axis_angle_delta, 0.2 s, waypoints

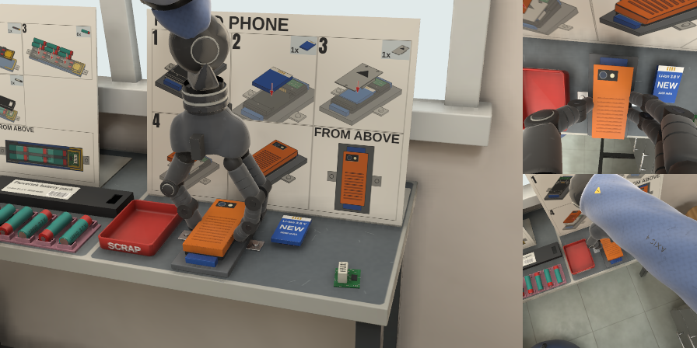R 777 -148 37, 1 -1 -100, 63 -77 1, 53, tips 0 -37 176, 15 39 178, -15 38 178. Camera 402 -872 533, 47 75 -46, 83 -55 -4

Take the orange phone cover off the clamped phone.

position: 0.0 0.0 0.2; rotation: -0.11 -0.99 -0.08 0.7; gripper: 3.7; thumb: 0.0 3.3 -1.1; index: 0.0 -2.7 -0.7; middle: 0.0 -2.7 -0.7
